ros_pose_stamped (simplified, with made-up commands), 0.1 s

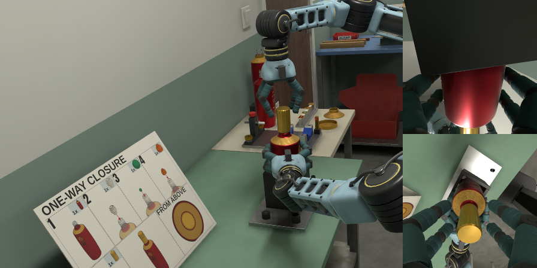R 513 -10 279, -1 0 -100, -91 -42 1, 48, tips 19 -32 131, 19 32 131, -19 32 131, -19 -32 131. L 505 12 162, 23 -97 0, 97 23 1, 74, tips 18 47 131, 19 -44 131, -19 -43 131, -19 45 131. Base. Camera 276 1145 673, 35 -87 -35, -93 -33 -14
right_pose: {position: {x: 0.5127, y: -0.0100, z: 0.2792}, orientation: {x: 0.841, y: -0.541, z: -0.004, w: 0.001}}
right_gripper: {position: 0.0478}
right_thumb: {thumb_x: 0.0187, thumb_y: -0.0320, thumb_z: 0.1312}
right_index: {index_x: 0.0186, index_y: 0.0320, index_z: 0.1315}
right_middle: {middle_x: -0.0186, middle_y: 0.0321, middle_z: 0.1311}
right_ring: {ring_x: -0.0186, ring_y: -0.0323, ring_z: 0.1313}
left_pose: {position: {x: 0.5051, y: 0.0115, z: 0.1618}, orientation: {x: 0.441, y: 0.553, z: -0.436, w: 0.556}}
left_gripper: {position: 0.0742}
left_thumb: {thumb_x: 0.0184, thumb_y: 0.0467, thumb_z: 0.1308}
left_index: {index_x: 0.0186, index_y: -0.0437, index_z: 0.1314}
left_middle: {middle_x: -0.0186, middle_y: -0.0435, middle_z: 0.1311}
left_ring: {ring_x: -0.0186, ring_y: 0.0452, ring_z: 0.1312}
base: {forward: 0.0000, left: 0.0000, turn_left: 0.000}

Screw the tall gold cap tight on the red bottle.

right_pose: {position: {x: 0.5191, y: -0.0040, z: 0.2787}, orientation: {x: 0.955, y: -0.296, z: -0.001, w: 0.000}}
right_gripper: {position: 0.0473}
right_thumb: {thumb_x: 0.0187, thumb_y: -0.0318, thumb_z: 0.1314}
right_index: {index_x: 0.0186, index_y: 0.0316, index_z: 0.1314}
right_middle: {middle_x: -0.0186, middle_y: 0.0319, middle_z: 0.1312}
right_ring: {ring_x: -0.0186, ring_y: -0.0320, ring_z: 0.1315}
left_pose: {position: {x: 0.5017, y: 0.0118, z: 0.1614}, orientation: {x: 0.440, y: 0.553, z: -0.440, w: 0.554}}
left_gripper: {position: 0.0594}
left_thumb: {thumb_x: 0.0186, thumb_y: 0.0175, thumb_z: 0.1272}
left_index: {index_x: 0.0186, index_y: -0.0043, index_z: 0.1232}
left_middle: {middle_x: -0.0186, middle_y: -0.0030, middle_z: 0.1212}
left_ring: {ring_x: -0.0186, ring_y: 0.0034, ring_z: 0.1222}
